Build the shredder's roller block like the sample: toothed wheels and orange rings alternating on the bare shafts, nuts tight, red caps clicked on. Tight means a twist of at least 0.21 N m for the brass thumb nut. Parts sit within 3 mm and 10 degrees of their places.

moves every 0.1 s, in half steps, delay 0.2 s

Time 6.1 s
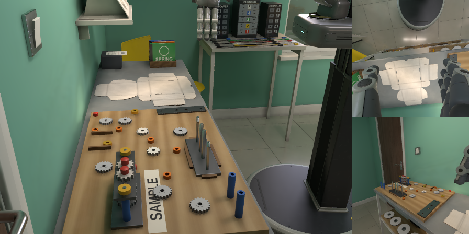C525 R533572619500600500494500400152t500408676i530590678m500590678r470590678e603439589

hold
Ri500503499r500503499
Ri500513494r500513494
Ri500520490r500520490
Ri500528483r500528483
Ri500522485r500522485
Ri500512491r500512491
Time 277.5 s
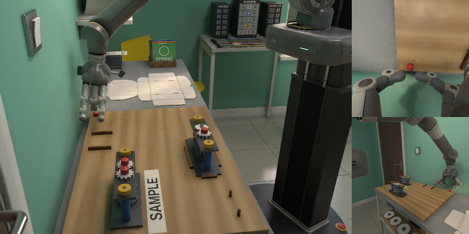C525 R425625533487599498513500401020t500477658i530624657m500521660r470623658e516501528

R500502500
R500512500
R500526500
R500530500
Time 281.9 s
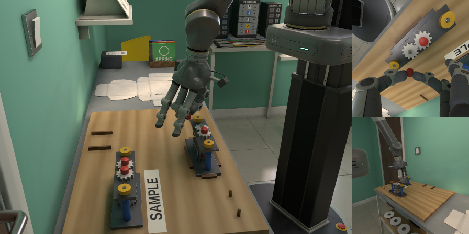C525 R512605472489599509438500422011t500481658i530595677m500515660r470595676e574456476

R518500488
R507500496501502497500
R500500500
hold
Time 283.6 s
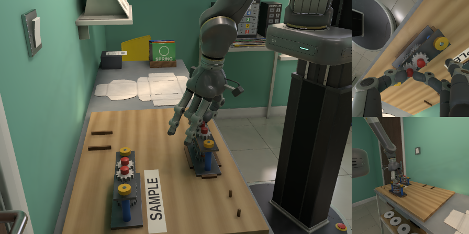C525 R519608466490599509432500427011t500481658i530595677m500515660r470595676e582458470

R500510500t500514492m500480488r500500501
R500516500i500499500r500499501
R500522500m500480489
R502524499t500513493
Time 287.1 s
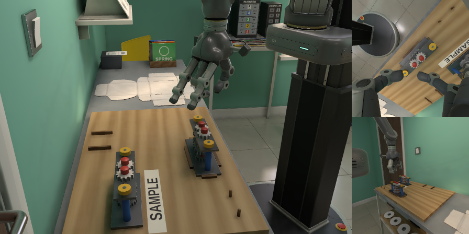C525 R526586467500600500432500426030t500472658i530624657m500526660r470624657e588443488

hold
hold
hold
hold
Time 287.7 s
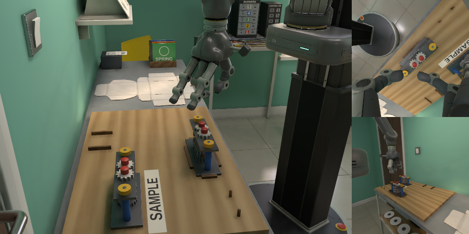C525 R526586467500600500432500426030t500472658i530624657m500526660r470625657e588443488

done
